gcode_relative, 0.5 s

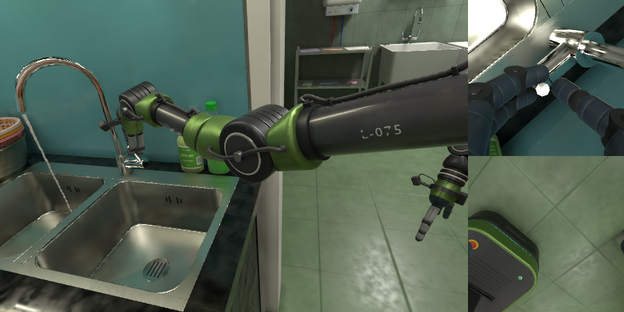R 553 92 694, 2 1 -100, 77 -64 1, 126, tips 0 -75 146, 12 74 147, -12 74 147. L 468 978 941, 19 39 -90, 58 70 42, 7, tips 0 14 144, 12 -6 145, -12 -15 148. Camera -127 469 1270, 84 26 -48, 25 -96 -8

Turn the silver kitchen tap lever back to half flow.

T2 G91 G1 X0.9 Y-0.8 Z0.6 A0.0 B0.0 C0.0 S61.0
T2 M100 (thumb) 0.0 19.9 0.6
T2 M100 (index) 0.0 -23.7 1.3
T2 M100 (middle) 0.0 -18.4 -0.5
